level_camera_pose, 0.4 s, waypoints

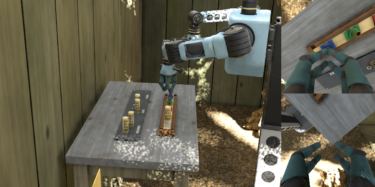R 292 556 2069, 0 100 0, -66 0 75, 34, tips 18 -25 131, 19 25 131, -19 25 131, -19 -26 131. L 147 668 1874, 0 100 0, -61 0 -79, 0, tips 19 5 130, 19 -7 130, -19 -6 131, -19 5 131. Base. Camera 734, 0 35 94, 100 -1 0
R573639767500600500434500575034t500500500i500500500m500500500r500500500 L537667718500600500439500421000t500500500i500500500m500500500r500500500 B500500500

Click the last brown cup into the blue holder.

R573639767500600500434500575035 L529655714499600500439500421036t500520501i500480501m500480500r500521500
